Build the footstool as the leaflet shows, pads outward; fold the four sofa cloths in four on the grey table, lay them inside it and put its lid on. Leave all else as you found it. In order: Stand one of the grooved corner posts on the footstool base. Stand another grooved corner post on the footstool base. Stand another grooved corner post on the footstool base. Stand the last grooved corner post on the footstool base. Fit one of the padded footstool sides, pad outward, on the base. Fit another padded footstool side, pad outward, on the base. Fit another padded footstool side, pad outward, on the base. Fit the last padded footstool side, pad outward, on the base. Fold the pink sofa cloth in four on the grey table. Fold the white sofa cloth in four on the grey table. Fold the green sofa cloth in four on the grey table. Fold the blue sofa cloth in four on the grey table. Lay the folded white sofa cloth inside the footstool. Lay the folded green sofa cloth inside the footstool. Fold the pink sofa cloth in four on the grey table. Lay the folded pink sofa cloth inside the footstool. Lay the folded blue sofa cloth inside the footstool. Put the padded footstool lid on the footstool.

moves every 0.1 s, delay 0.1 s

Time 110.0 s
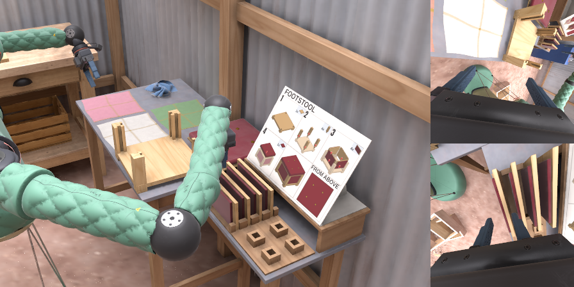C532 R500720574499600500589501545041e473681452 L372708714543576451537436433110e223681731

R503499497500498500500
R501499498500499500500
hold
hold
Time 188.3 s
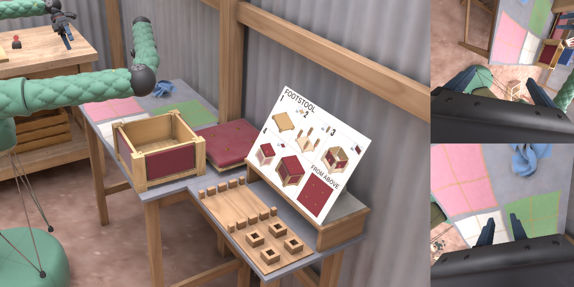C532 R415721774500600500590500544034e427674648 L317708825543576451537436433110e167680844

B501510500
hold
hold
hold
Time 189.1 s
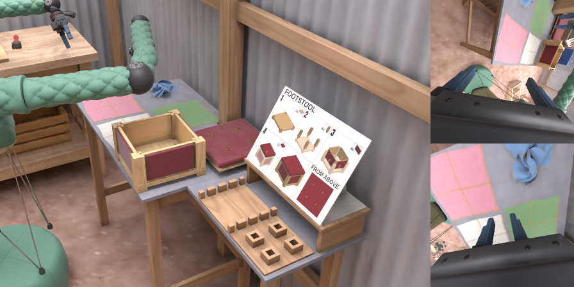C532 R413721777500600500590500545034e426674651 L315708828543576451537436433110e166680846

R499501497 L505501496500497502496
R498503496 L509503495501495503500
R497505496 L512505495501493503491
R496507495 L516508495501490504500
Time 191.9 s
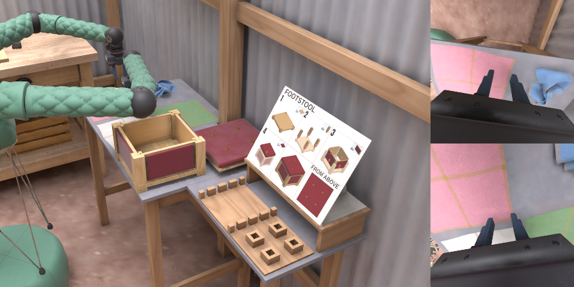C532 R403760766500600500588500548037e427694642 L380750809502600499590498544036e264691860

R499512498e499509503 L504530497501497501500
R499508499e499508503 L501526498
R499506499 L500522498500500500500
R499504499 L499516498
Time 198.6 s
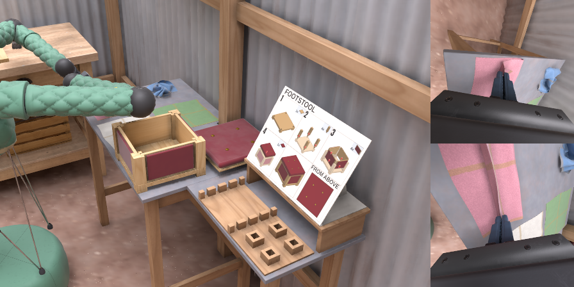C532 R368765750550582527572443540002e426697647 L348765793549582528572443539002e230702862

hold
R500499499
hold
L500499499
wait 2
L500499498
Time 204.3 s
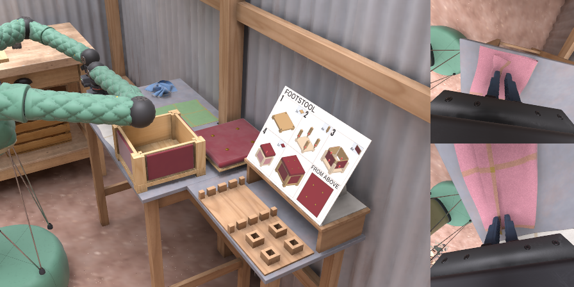C532 R365766750500600500588500548012e426703640 L349767789500600500588500548012e247698862

L500498498
hold
L500499499
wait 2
L500499499
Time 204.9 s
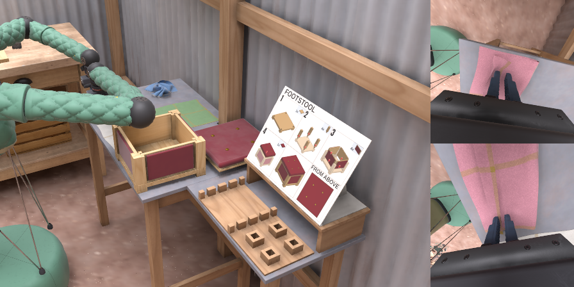C532 R365767750500600500588500548012e426703640 L349767789500600500588500548012e247698862

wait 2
L500498499
hold
R500499499
R500500499 L500500499
R500501499
L500501499
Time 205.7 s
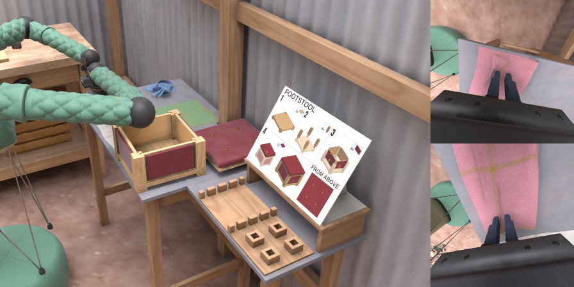C532 R365767750500600500588500548012e426704640 L349767789500600500588500548012e248698862

R499501499
L499500498
R499501498500500500506 L498500498500500500507
R498501497 L497501498
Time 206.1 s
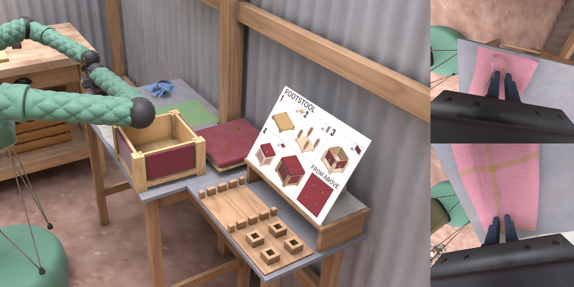C532 R365768750500600500588500548012e426704640 L349768789500600500588500548012e248699862

R496501497500500500513 L496501497500500500514
R496501497 L496501497
R496500497500500500506 L496500497500500500507
R496501497 L496500497
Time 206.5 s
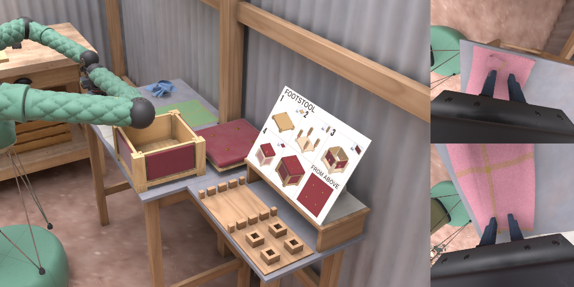C532 R364768749500600500588500548030e426704640 L348768789500600500588500548032e247699862

R496501497500500500507 L495501496501500500507
R496501497 L495501496
R495500496500500500506 L496500497500500500506
R495500496 L496500497
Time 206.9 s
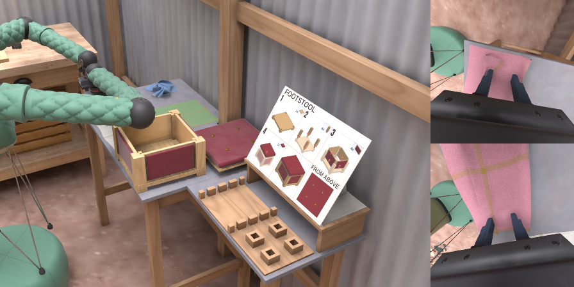C532 R363768748500600500588500548043e426704640 L347768788500600500588500548045e246699862

R496501497501500500507 L495501497500500500507
R496501497 L495501497
R496500496500500500506 L496500497500500500508
R496501497 L496500497
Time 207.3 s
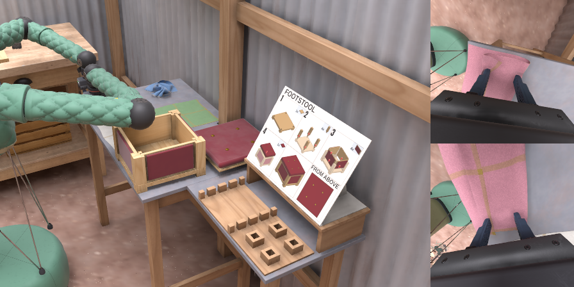C532 R361768747500600500588500548056e426705640 L345768787500600500588500548059e245699862

R496501497500500500507 L496500497500500500506
R496501497 L495501497
R496500497 L496501497
hold
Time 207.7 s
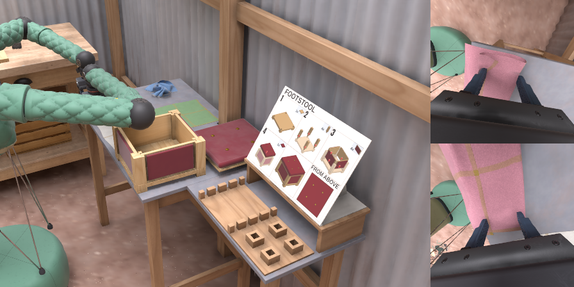C532 R360768747500600500588500548062e426705640 L344768786500600500588500548065e245699862

hold
hold
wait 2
R501501499 L501500500
R504501501 L503500501
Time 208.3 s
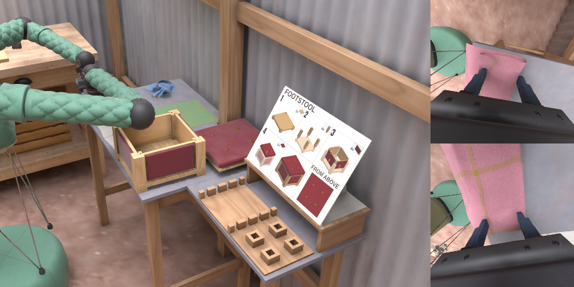C532 R360768747500600500588500548063e426705640 L344768786500600500588501548065e245699862

R509501503500500500497 L508500502
R513501505500500500496 L511500504
R515501505501500499490 L513501505
R515501505501500499503 L513500505
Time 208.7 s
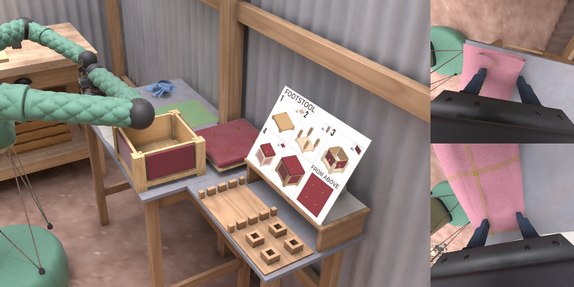C532 R365768749500600500588500548053e426705639 L348768788499600499587501548066e247699862

R515501506 L513500505
R516500506 L514500505
R515500506 L514500505
R515500506 L513500505
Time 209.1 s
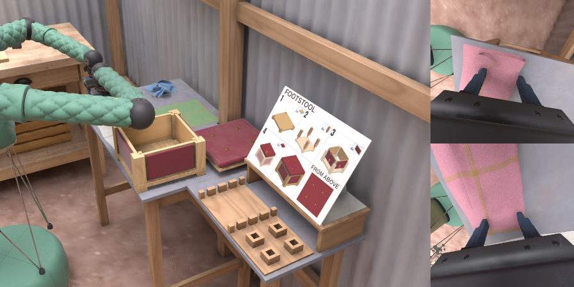C532 R371768752500600500588500548062e426704639 L354768790499600499588501548065e251700862

R514500506 L512500505
R515500506 L512500505
R515500505 L513500505
R515500505 L514501505
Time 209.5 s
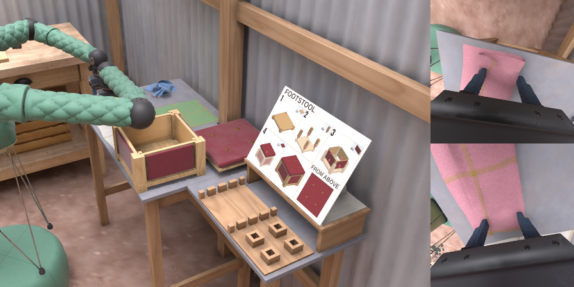C532 R377768755500600500588500548062e426704639 L359768793499600499587501548065e254700861

R515500506 L513501505
R514500506 L512500505
R512500505 L510500504
R509501503 L508500503
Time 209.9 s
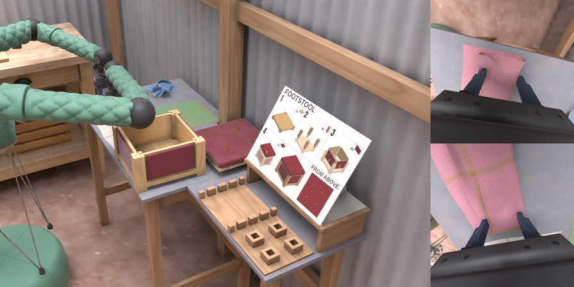C532 R383768757500600500588500548062e426704639 L364768795499600499587501548066e257700861

R505500501 L504500501
hold
hold
hold
R500495499 L500495499
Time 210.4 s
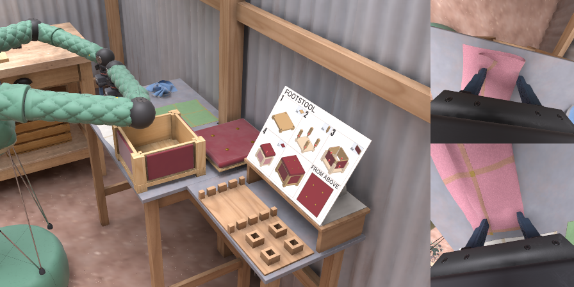C532 R384768758500600500588500548062e426704639 L365768796500600499588501548065e258700860

R500488499500500500503 L500488499501500499500
R499482499501502499500 L501481499501499500500
R497479498502505499509 L502478499501496501508
R494483498503509498500 L505482499501491502500
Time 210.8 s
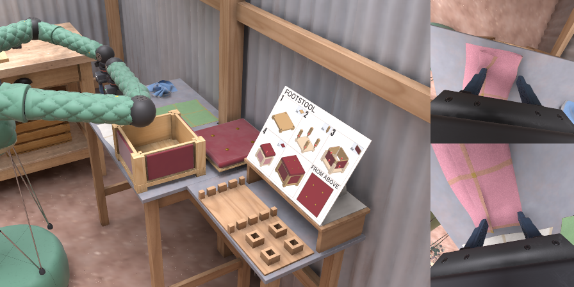C532 R384762758501600501589499545071e427701639 L366762796499600500586500551065e259698861

R491489499503513497507 L507489500500487504514
R490493499504516497500 L509493501500485505500
R490494499504517497507 L510494501500483505507
R490495498504516497500e500501502 L510494501500483505500
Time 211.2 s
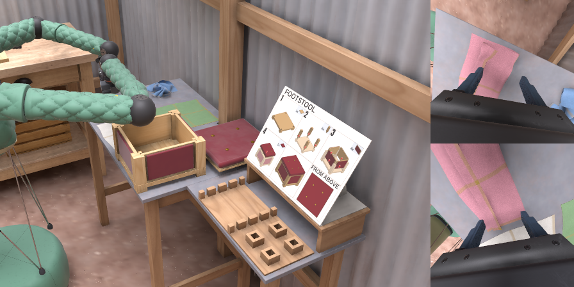C532 R380758758506600506597493524085e427701639 L370759797493600499573506568086e264697859

R489495499505516497507 L509494501500483505506e517499496
R490494499505516497500 L509494500500484505500
R490494498504517497507 L509494500500483505506
R490495498504517497500 L510495500499483505500
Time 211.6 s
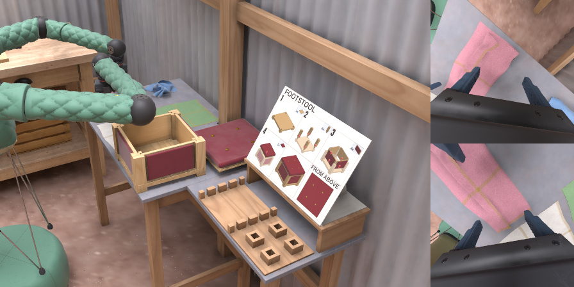C532 R376756758512599510599488499099e426701640 L374756797486599496553511584098e270696858

R490495498504517497507 L511494500499483505507
R490494498505516497500 L510494500500483505500
R490494498505516497504 L509494500500484505504
R490496500505517498500 L508496498500484505500
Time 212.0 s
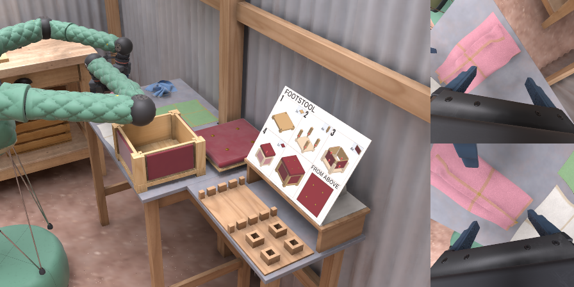C532 R372755757520597513595484474110e426702642 L378755798480597491529515594109e275697857

R492497503505517498500e497507511 L507497496501484505500
R494500508505516498500e497507513 L505499492502483506500
R495501512506516499500e497510512 L502501488503484506500
R496503514507516499500 L501503487504484506500
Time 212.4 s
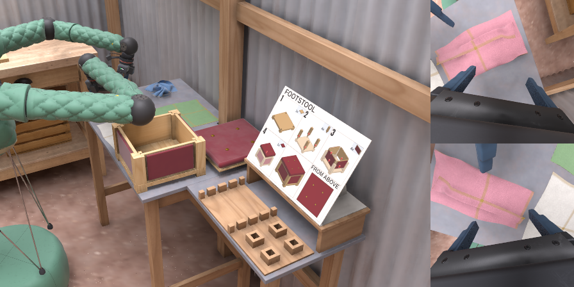C532 R369755761525596515586485450110e424705648 L380755795474596487505514599109e280697855

R497503514508516499500 L501503486504484506500
R496503514508516499500 L500503485503484506500
R496503514507516499500 L500503485503484506500e514503494
R496503514507515499500 L500503487503484506500e514501494
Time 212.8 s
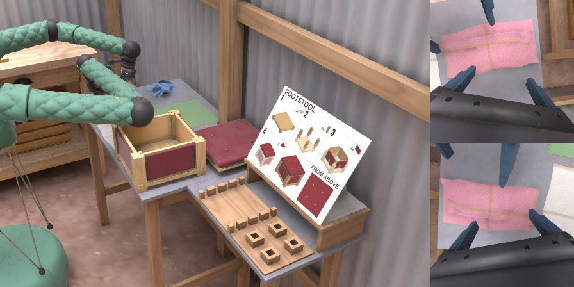C532 R368757767531593518571491430110e422711654 L381757790469594485480509598109e284698853

R496503514507516499500 L501502486503484506500e515504493
R498503513507515499500 L500504486503485506500
R498507513507514500500 L499506486503485506500
R501499498500500500500 L501499499500500500500
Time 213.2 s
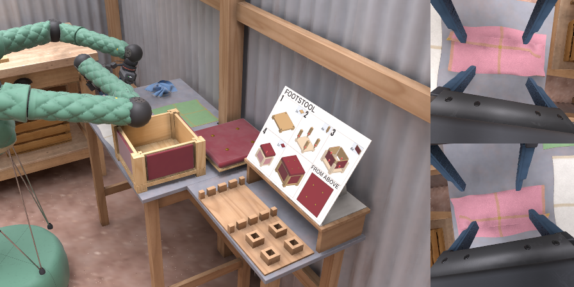C532 R368756773536591520555497417110e420714659 L381759784464592481457501590109e289699851

hold
R502501498498498501500 L501496502
hold
hold
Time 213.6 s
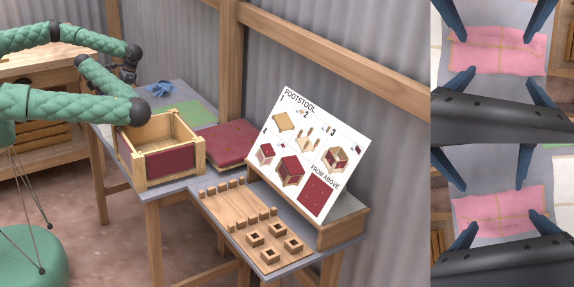C532 R368756772536591520557496418110e420714658 L381758785465592482462504592109e288699851

R500499499500500500500
Re501493502
Re503486502
Re504482501
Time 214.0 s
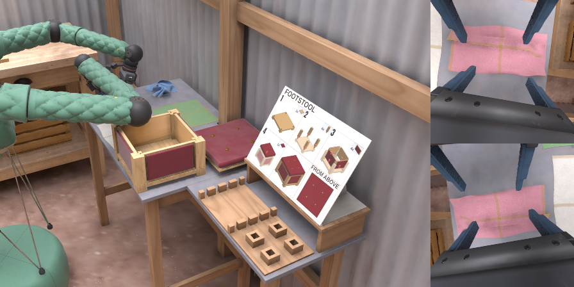C532 R369757773536591520557496418110e421710659 L382758786465592482462504592109e288699851

hold
hold
hold
hold
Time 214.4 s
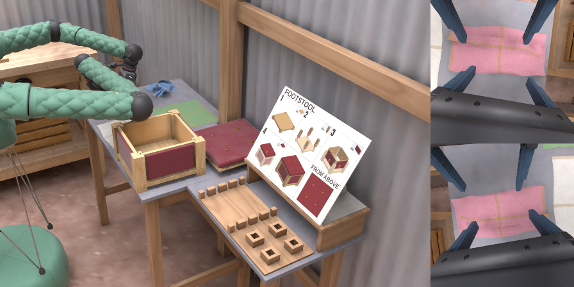C532 R368756772536591520557496418110e421707659 L381758785466592482462504593109e287698852

R500499499
L500500499
hold
Re499500499 L499499499e504500497
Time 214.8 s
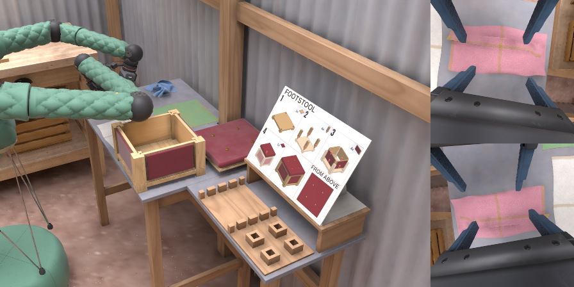C532 R368756773536591520557496418110e421707660 L381758785465592482462504593109e287699852

Re499498498 Le504497497
R500500499e498496498 Le505495497
Re498497498 Le505496496
Re498495498 Le505494496
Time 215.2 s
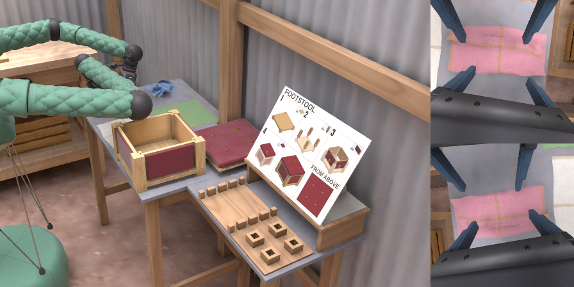C532 R368756773536591520557495418110e421705659 L381758786465592482462503593109e287696851

Re498494498 Le505493496
Re498493498 Le505493496
R499499498e498493498 Le505493496
Re497494498 Le505493495
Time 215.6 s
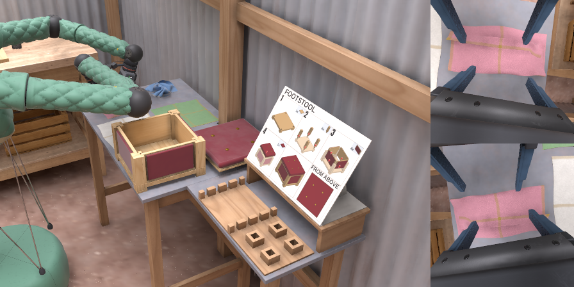C532 R368757773536591520557495418110e420701659 L381758786465592482462504593109e288691851

Re497493498 Le505492495
Re497492498 Le505491495
Re497491498 Le506491495
Re497492499 Le506492495
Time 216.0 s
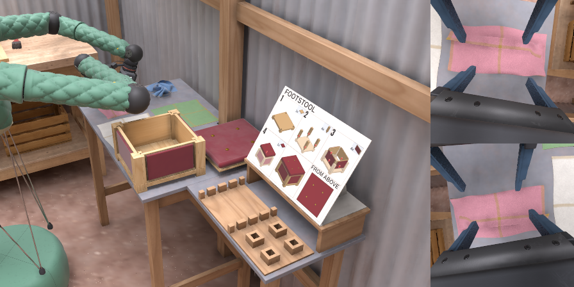C532 R368757772536591520557495418110e419697658 L381758786465592482462503592109e288686850

Re497492499 Le506493495
R499498499e497492499 Le505493495
Re497494499 Le505494495
Re498496499 Le505496495
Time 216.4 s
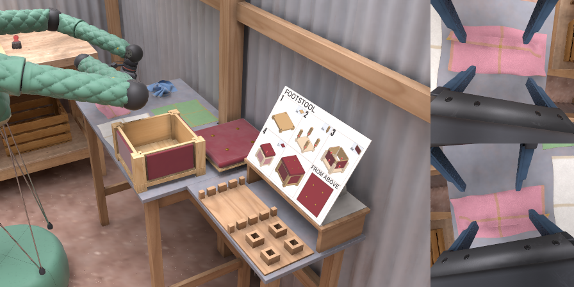C532 R368756773536591520557496418110e418693658 L381758786465592482462504593109e288682849

hold
Re499498499 Le505500496
hold
hold
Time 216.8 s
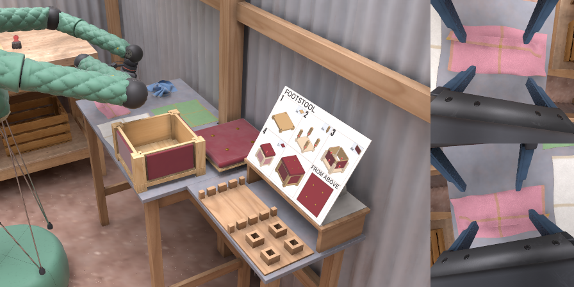C532 R368756773535591520557496418110e417692657 L381758786465592482462504592109e288680848

L499498498
hold
hold
hold
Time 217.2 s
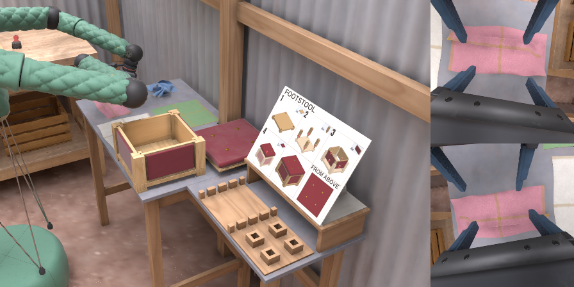C532 R368756773536591520557496418110e417692658 L381758785465592482462504593109e288680848

Re503489504
Re506474509
Re507466511
Re505467512
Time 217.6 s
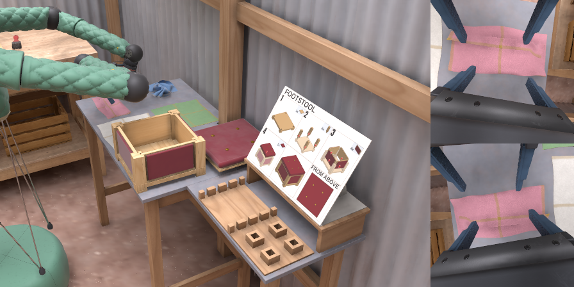C532 R368757773536591520557496418110e419682661 L381758785465592482462504593109e288681848

Re503470512
Re502468513
Re501466514
Re500472512
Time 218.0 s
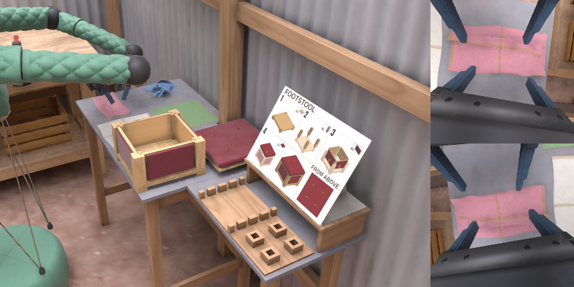C532 R368756773536591520557496418110e420668666 L381758785465592482462504593109e288681848

hold
hold
R500498498e500501500
Re500498501
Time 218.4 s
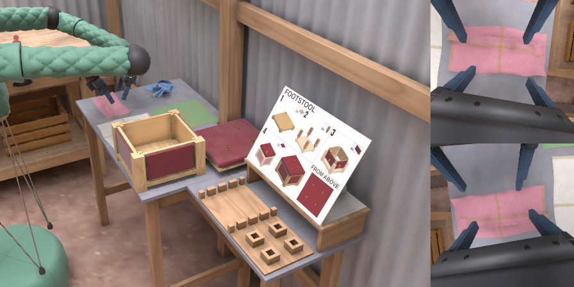C532 R368756772536591520557496418110e420664667 L381758785465592482462504593109e288681848

hold
hold
R499500499 L499499499
R500501500501501500500 L499500498501499501500
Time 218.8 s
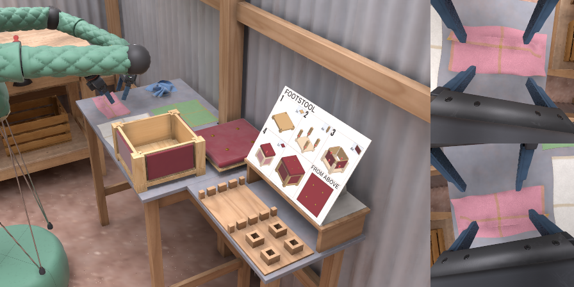C532 R368756773536591520557496418110e420663668 L381758785465592482462504592109e288681848

R501502502501502500500 L498501497501498501500
R501503503501503500500 L498502495500497501500
R501505504502504500500 L497503495500496502500
R501507505503505500500 L497505494501495502500
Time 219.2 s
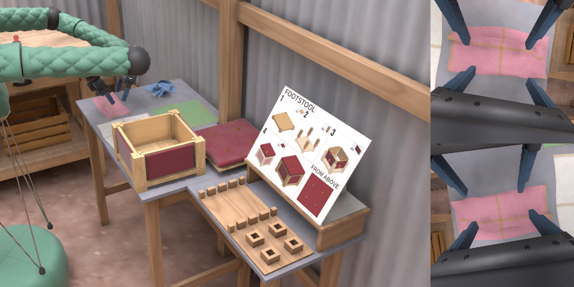C532 R369758774536591520553497415110e420665669 L380760784464591481458502591109e289682848

R502508506503505500500 L496506493501495502500
R502508505502504501500 L496506493501495502500
R502509504 L496507495
R502509502 L496508496500498501500
